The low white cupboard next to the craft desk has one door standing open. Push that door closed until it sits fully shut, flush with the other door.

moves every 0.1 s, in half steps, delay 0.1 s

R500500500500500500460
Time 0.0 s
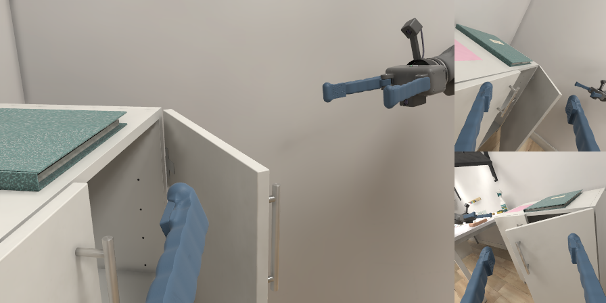C519 R548542439414507449450512586124e664513420 L475536307480507598592466521124e553506198

R491506488504502493460
R474514472510504482460
R460522453515506472460
R449524443520506463460
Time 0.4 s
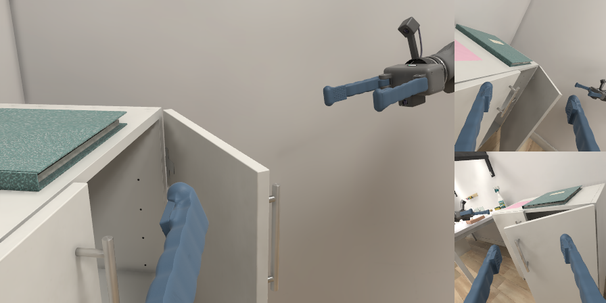C519 R546543436414514450452512587087e665513420 L475536307480507598592466521124e553506198

R445526438520508459460
R443526437522508460460
R443526437522510460460
R443526437522510460473
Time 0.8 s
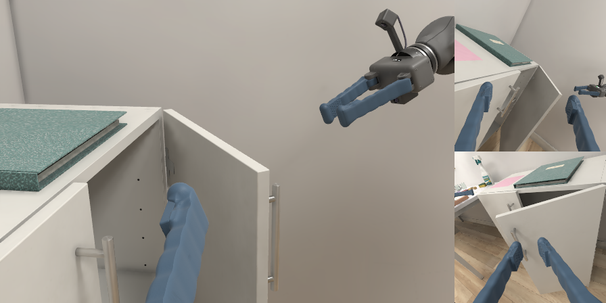C519 R537548426419539457458512590019e667510422 L475536307480507598592466521124e553506198

R443526437520510459500
R445526438520508459500e426474526
R443524437523508458500e408480518
R443524437523510458500
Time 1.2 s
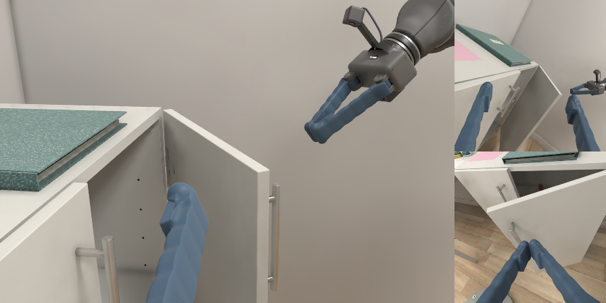C519 R526553413431564468465509593000e654504428 L475536308480507598592466521124e553506198

R444524440523510458500
R443526441523510458500
R445524442523510458500
R444520444522510460500
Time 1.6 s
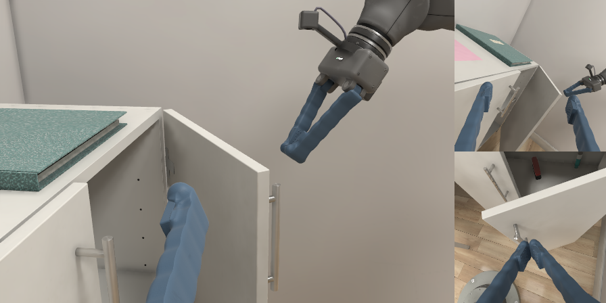C519 R516558402447583481472504596000e634501427 L475536308480507598592466521124e553506198

R446514450518512471500
R443506458510512485500
R441502463504514497500
R434500466501516503500e438494468
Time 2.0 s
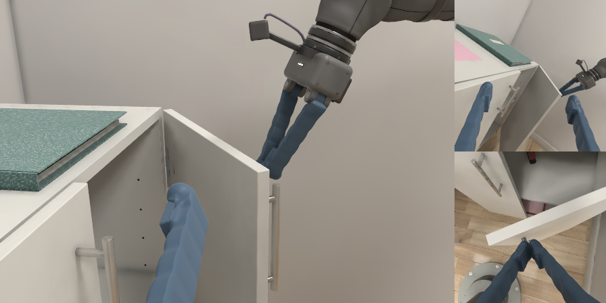C519 R507559395457590491479500598000e616498422 L475536308480507598592466521124e553506198

R426500464500518504500e435490464
R417500464499520506500e426480464
R414500466499520506500e423472462
R409500470500520509500e421468457
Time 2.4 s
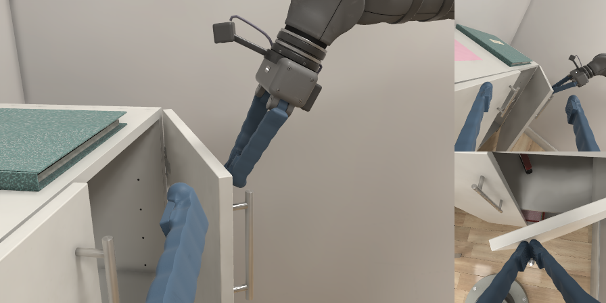C519 R496559390454589494489500599000e607496417 L475536307480507598592466521124e553506198

R408500477500520509500e421468449
R406500480501520507500e421468441
R407500486501520507500e422468434
R412498490501520507500e427468430
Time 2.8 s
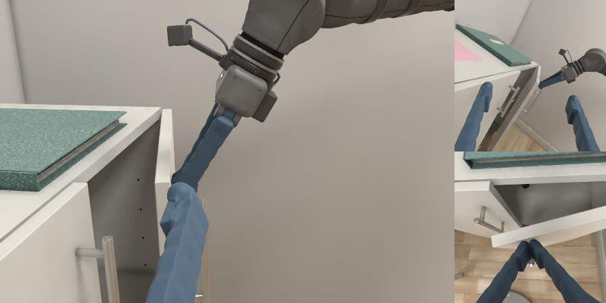C519 R480560385450587500500500600000e594491409 L475536308480507598592466521124e553506198

R421498495501518507500
R428498499501516507500
R440500501502514505500
R449500502502512505500e458478436
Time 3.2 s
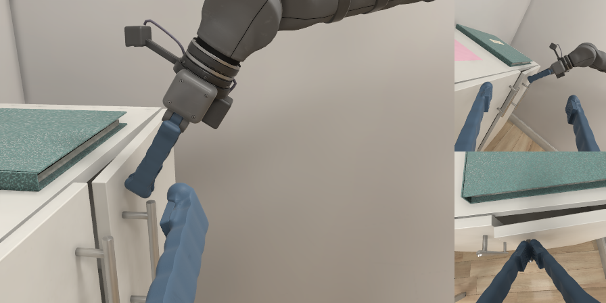C519 R465560384447585505511501599000e580486393 L475536307480507598592466521124e553506198

R464500503
hold
hold
hold
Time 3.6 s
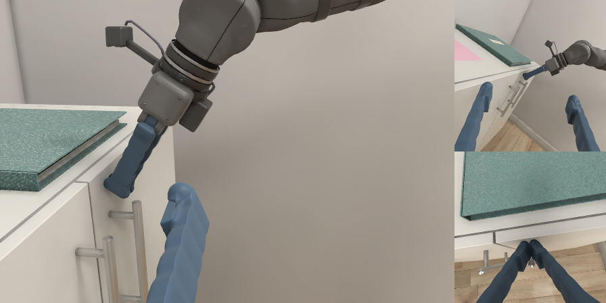C519 R461560385446584508515501599000e577483388 L475536308480507598592466521124e553506198

hold
R524490497500500496540
R557480492500500491540
R592468487498500487540
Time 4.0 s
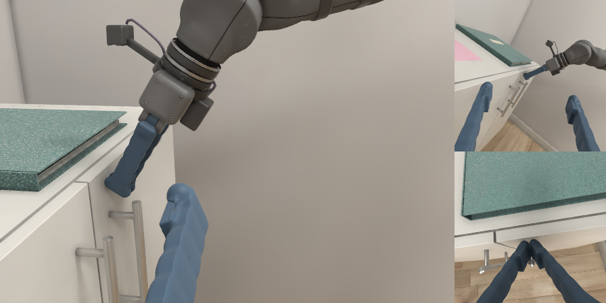C519 R464558384448585508515500599000e579483393 L475536307480507598592466521124e553506198

R612458484497500485540
R618452480497500485540
R615446481497500485540
R602452485498500487540
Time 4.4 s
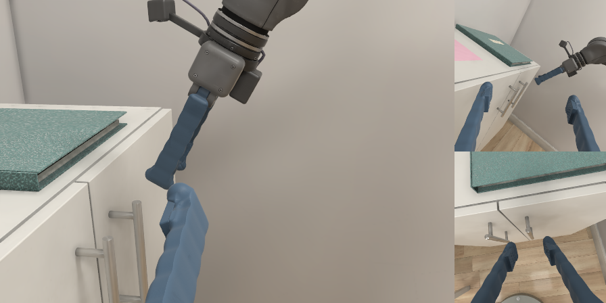C519 R482550381454588507515500599047e588479410 L475536307480507598592466521124e553506198

R582458488497500489540
R555474491498500492540
R530486496498500495537
R512496500
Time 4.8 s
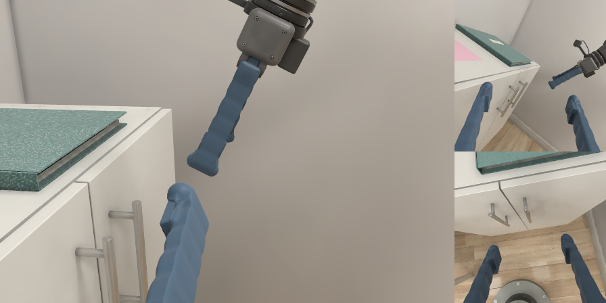C519 R493545380457590507515500599124e592475417 L475536307480507598592466521124e553506198

hold
hold
hold
hold
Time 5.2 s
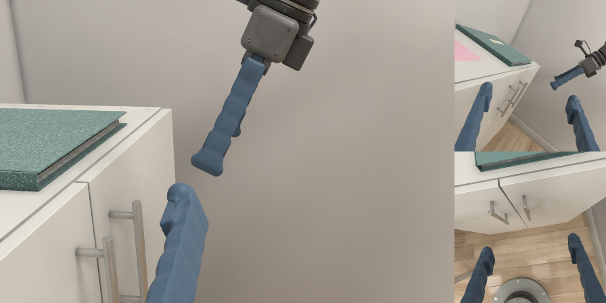C519 R493545380458591506515500599124e592474417 L475536307480507598592466521124e553506198

hold
hold
hold
hold
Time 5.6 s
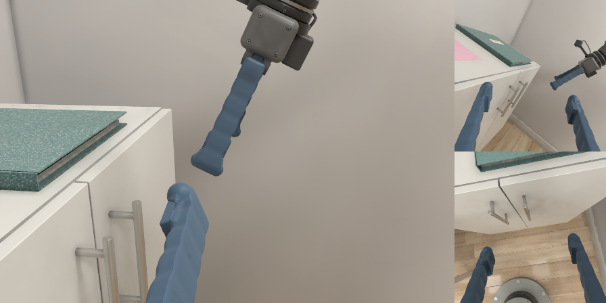C519 R493545380458591506515500599124e592474417 L475536307480507598592466521124e553506198

done
